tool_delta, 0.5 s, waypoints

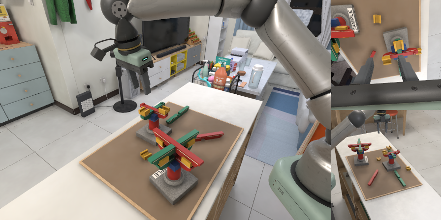R -71 239 518, 16 97 15, -70 1 71, 47. Camera 1283, 1 53 85, 100 -1 0

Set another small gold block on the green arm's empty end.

R536475556503484510500
